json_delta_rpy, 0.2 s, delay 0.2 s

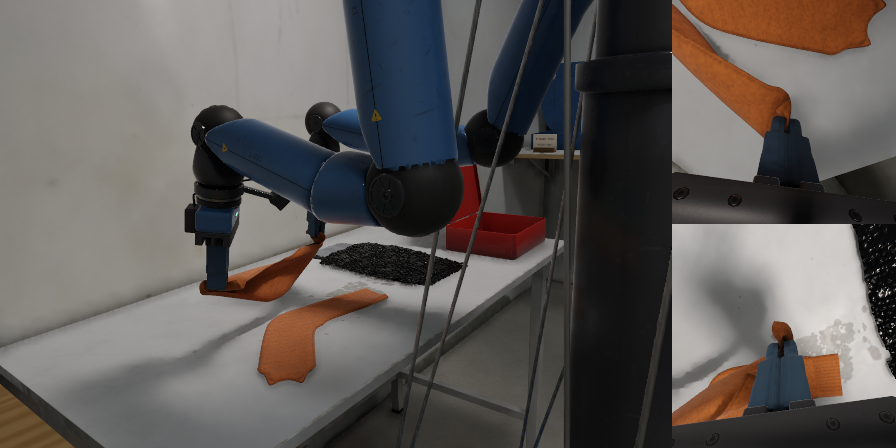R 525 -14 136, 17 4 -98, -1 -100 -4, 3. L 368 276 136, 17 5 -98, -82 57 -12, 3. Base. Camera -351 575 384, 79 -58 -22, -60 -80 -5

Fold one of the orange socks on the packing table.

{"right": {"position": {"x": -24.1, "y": -13.3, "z": -21.2}, "rotation": {"roll": -0.5, "pitch": 2.3, "yaw": -0.1}, "grip": 0.00}, "left": {"position": {"x": -22.9, "y": -12.6, "z": -20.3}, "rotation": {"roll": -0.5, "pitch": 2.5, "yaw": 0.0}, "grip": 0.00}}
